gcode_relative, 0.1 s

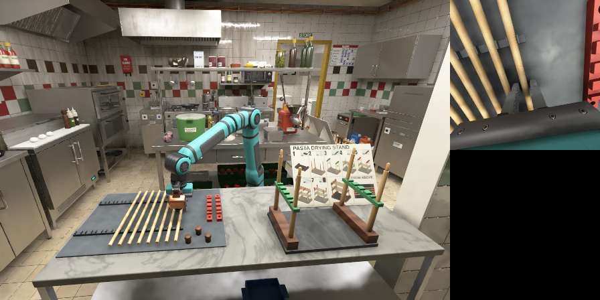R 356 -605 21, 0 0 -100, 35 94 0, 22. Base. Camera 1146 -753 589, -85 40 -34, 42 91 0

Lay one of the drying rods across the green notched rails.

G91 G1 X-0.2 Y-0.4 Z0.5 A0.0 B0.0 C0.0 S6.4
